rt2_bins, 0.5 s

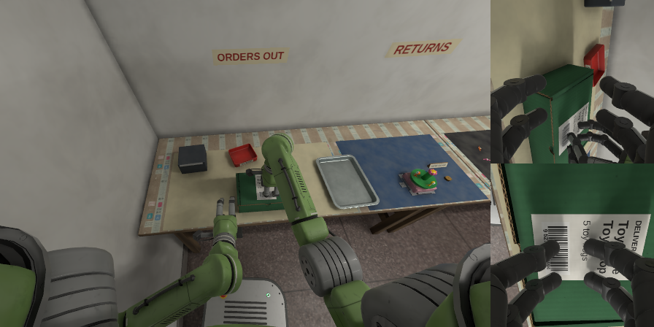R 475 -79 894, 3 1 -100, 99 10 3, 21, tips 18 -19 146, 18 19 146, -18 19 146, -18 -19 147. L 364 69 940, 83 5 -56, 56 5 83, 49, tips 19 33 147, 18 -32 147, -18 -33 147, -18 33 147. Base. Camera 104 3 1569, 59 2 -81, 3 -100 0

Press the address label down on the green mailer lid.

0 128 128 133 128 128 128 211 128 128 128 128 128 128 128 128 128 128 128 128 128 128 128 128 128 128 155 128 128 128 128 128 128 128 128 128 128 128 128 128 128 128
